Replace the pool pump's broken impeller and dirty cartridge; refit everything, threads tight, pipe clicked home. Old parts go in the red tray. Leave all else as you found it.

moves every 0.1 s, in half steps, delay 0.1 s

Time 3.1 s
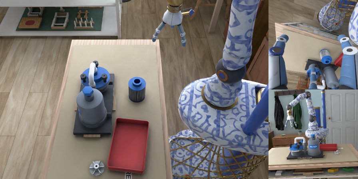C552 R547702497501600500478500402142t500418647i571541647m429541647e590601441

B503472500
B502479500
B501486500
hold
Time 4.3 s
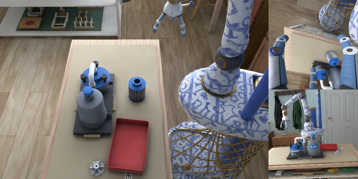C552 R547702508501600500472500404142t500419647i570541647m430541647e591601451

R433502467500582500500t500511500i491495500m509495500
R427502463501590502500t500508500i491495500m509495500
R422500460501594502500t500506500i491495500m509495500
R422500460499596503500t500505500i491495500m509495500
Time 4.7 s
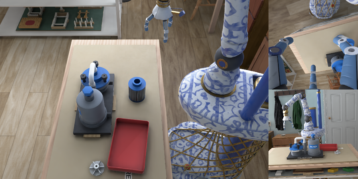C552 R531702500501600501418501443117t500433647i558533647m442533647e585602452

R422502462499596503500t500505500i491495500m509495500
R422502462499596503500t500507500i491495500m509495500
R422500460499598503500t500508500i491494500m509494500
R422500460498596501500t500508500i491494500m510494500
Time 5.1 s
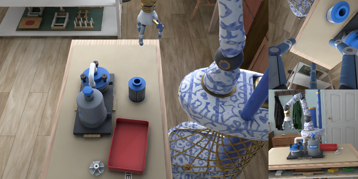C552 R514702491500600500401500512096t500440647i547527647m453527647e576605453

R422502460498596501500t500508500i490494500m510494500
R422502460499596503500t500508500i490494500m510494500
R422500462501598502500t500508500i489494500m511494500
R422500462501596502500t500509500i489494500m511494500
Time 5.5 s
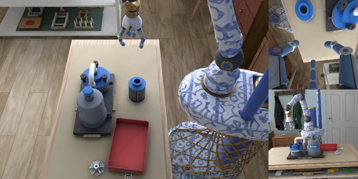C552 R499703483501600500428500569075t500449647i537521647m463521647e567608452

R422502462499596503500t500512500i490495500m507496500
R424502462499596503500t500512499i495497499m506497499
R422500460501596502500t500513499i497498499
R422500460500596500500t500504499i494496498m507496498
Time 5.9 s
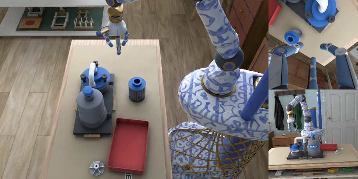C552 R482703475500600500493500600050t500462647i526515647m473515647e554614449

R424502462498594501500t500513496i480489492m520488492
R424502462499592503500t500503500i500500501m500500501
R429502464501586502500t500508499i494496498m506496498
R447500473501566502500t500498503i510506504m490506504
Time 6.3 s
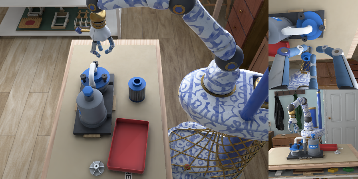C552 R463703465501600500567500574027t500473645i516510644m484509644e538627442

R465500482501544502500t500499501
R483500493501524502500t500497501
R495500497
hold
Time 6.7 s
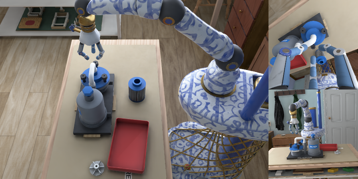C552 R456703461500600501586500552038t500472646i523514647m477514647e535631440

hold
hold
hold
hold
R497514503498502501500
